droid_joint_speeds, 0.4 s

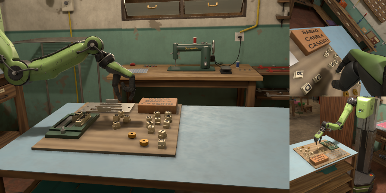R joints 29 10 85 -77 -1, 629 -266 118, -2 -16 -99, 100 -8 0, 12, tips 15 28 124, 15 67 125, 6 43 74, -10 41 65. Torso joints 783. Base. Camera 572 -1284 407, 12 95 -27, 99 -14 -3

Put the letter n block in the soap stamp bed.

[0.61, -0.05, -1.03, 0.46, -0.42, 0.87, 0.000, 0.000, 0.000, 0.000, 0.000, 0.000, 0.000, 0.000, 0.000, 0.000, 0.000, 0.000, 0.000, 0.000, 0.000, 0.000]
